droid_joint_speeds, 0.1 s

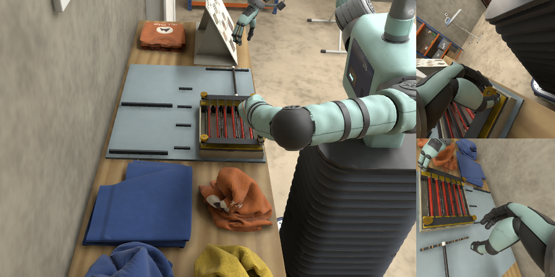R joints 138 117 -134 127 -90 55 155, 389 -333 254, 0 0 -100, 77 64 0, 37, tips 12 14 105, 20 64 105, 5 64 105. L joints 93 43 -103 110 123 -35 -39, 344 -1 79, 0 0 -100, 38 92 0, 16, tips 20 -26 104, 20 -56 105, 5 -54 104. Torso joints 257. Base. Camera 563 979 927, -4 -75 -66, -100 1 5

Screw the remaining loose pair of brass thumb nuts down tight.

[0.00, -0.01, 0.00, 0.00, 0.00, 0.00, 0.00, 0.54, 0.000, 0.000, 0.000, 0.000, 0.000, 0.000, 0.000, 0.000, 0.000, 0.05, -0.02, -0.04, -0.01, -0.05, 0.04, 0.08, 0.79, 0.026, 0.035, 0.010, 0.002, -0.026, 0.006, 0.001, -0.016, 0.005, 0.000, 0.000, 0.000, 0.00]
